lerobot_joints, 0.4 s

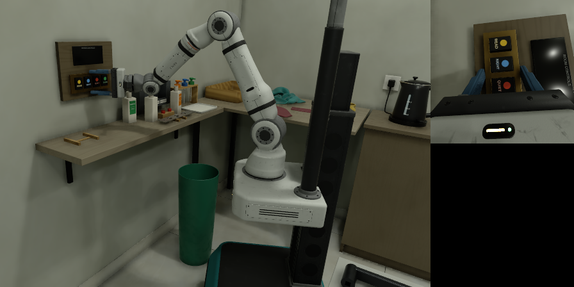R joints 16 24 111 145 50 -66, 747 -97 995, 99 17 -1, 1 -1 100, 69. Torso joints 310. Base. Camera 179 1183 1231, 6 -94 -33, -100 -8 6
{"j1.pos": 16.1, "j2.pos": 23.8, "j3.pos": 110.9, "j4.pos": 145.1, "j5.pos": 50.0, "j6.pos": -65.6, "grip.pos": 63, "t1.pos": 310.0, "forward.pos": 0.0, "left.pos": 0.0, "turn_left.pos": 0.0}

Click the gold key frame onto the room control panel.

{"j1.pos": 16.1, "j2.pos": 23.8, "j3.pos": 110.8, "j4.pos": 145.2, "j5.pos": 49.8, "j6.pos": -65.6, "grip.pos": 72, "t1.pos": 310.0, "forward.pos": 0.0, "left.pos": 0.0, "turn_left.pos": 0.0}
